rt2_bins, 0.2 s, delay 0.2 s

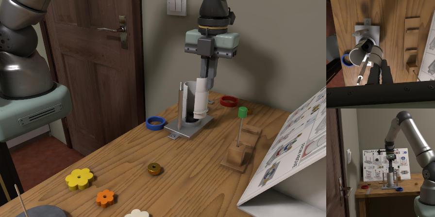R 248 -516 143, 0 0 -100, 12 -99 0, 4. Camera -245 -762 349, 70 55 -46, 61 -79 0

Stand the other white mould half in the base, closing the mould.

0 128 132 126 128 128 126 254
